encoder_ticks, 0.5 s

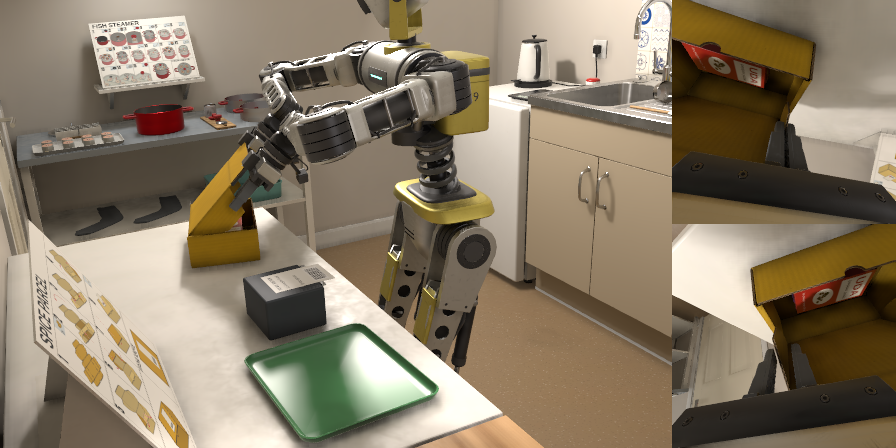R joints 77 50 -97 135 -152 88 99, 432 -171 982, 69 -8 -72, 16 99 4, 22. L joints 83 26 -100 121 -147 84 98, 455 32 982, 69 -9 -72, 8 100 -4, 2. Torso joints 461. Base. Camera 612 1445 1434, -24 -91 -34, -96 28 -6
2927,2620,948,3584,324,3046,3177,22,2988,2343,910,3423,373,3003,3165,2,461,0,0,2048

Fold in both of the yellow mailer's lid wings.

2945,2663,991,3643,394,3050,3176,30,2989,2343,911,3421,375,3001,3164,4,461,0,0,2048
